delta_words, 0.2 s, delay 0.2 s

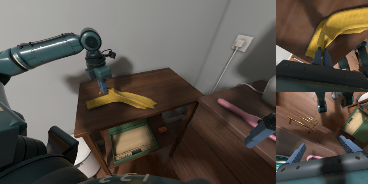R 310 242 90, 0 100 0, -88 0 48, 110. L -154 294 380, 0 100 1, 70 1 -72, 7. Base. Head 29 39. Camera 1173, 0 63 78, 100 0 0

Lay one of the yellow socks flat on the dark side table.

R right 0 tipaway 0 L left 55 down 49 near 11 tipaway 0 open 1 B500500500
